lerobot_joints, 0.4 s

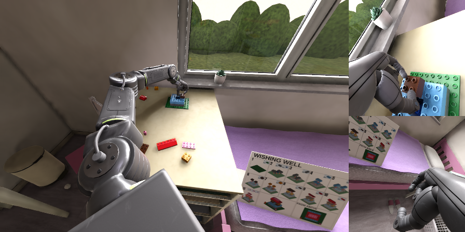R joints 117 104 -115 112 83 -57 2, 420 -469 887, 0 0 -100, 99 14 0, 22, tips 14 15 90, 13 63 92, 5 37 62, -8 34 55, -18 33 50. L joints 103 75 -113 59 111 -48 -21, 543 602 887, 1 0 -100, -100 -3 -1, 16, tips 14 -18 91, 15 -57 92, 5 -38 54, -8 -36 47, -18 -35 43. Torso joints 621. Base. Head 55 41. Camera 101 69 1299, 43 62 -66, 82 -57 0
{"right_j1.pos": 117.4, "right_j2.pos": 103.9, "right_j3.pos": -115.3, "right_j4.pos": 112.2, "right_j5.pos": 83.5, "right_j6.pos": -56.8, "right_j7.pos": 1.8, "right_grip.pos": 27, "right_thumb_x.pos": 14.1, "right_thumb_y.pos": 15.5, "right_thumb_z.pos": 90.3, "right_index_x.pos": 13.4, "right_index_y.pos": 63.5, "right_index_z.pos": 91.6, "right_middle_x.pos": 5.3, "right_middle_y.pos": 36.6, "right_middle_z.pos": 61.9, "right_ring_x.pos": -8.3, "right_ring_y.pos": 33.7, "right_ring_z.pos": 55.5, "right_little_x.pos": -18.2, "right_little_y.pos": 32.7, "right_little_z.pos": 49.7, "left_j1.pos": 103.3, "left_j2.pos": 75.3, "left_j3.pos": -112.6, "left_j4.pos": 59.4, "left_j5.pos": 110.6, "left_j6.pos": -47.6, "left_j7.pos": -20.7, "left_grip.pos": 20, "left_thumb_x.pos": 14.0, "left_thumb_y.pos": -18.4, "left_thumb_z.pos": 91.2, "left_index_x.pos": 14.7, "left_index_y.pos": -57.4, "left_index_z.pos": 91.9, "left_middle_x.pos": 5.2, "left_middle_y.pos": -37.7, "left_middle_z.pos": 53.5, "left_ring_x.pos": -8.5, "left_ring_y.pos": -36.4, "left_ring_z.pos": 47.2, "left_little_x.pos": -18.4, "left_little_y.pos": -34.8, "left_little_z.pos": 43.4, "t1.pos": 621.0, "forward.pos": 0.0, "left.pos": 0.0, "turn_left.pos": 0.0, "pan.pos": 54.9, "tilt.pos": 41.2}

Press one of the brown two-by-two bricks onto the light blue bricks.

{"right_j1.pos": 117.4, "right_j2.pos": 103.9, "right_j3.pos": -115.3, "right_j4.pos": 112.2, "right_j5.pos": 83.5, "right_j6.pos": -56.8, "right_j7.pos": 1.8, "right_grip.pos": 28, "right_thumb_x.pos": 14.0, "right_thumb_y.pos": 15.4, "right_thumb_z.pos": 90.3, "right_index_x.pos": 13.1, "right_index_y.pos": 63.5, "right_index_z.pos": 91.5, "right_middle_x.pos": 5.4, "right_middle_y.pos": 36.7, "right_middle_z.pos": 61.4, "right_ring_x.pos": -8.4, "right_ring_y.pos": 33.7, "right_ring_z.pos": 55.0, "right_little_x.pos": -18.0, "right_little_y.pos": 32.7, "right_little_z.pos": 49.4, "left_j1.pos": 102.7, "left_j2.pos": 75.7, "left_j3.pos": -112.8, "left_j4.pos": 60.1, "left_j5.pos": 110.1, "left_j6.pos": -45.9, "left_j7.pos": -19.9, "left_grip.pos": 2, "left_thumb_x.pos": 14.0, "left_thumb_y.pos": -25.5, "left_thumb_z.pos": 88.1, "left_index_x.pos": 16.2, "left_index_y.pos": -47.4, "left_index_z.pos": 87.1, "left_middle_x.pos": 5.2, "left_middle_y.pos": -37.2, "left_middle_z.pos": 54.0, "left_ring_x.pos": -8.4, "left_ring_y.pos": -36.2, "left_ring_z.pos": 47.4, "left_little_x.pos": -18.1, "left_little_y.pos": -34.9, "left_little_z.pos": 43.5, "t1.pos": 621.0, "forward.pos": 0.0, "left.pos": 0.0, "turn_left.pos": 0.0, "pan.pos": 54.9, "tilt.pos": 41.2}
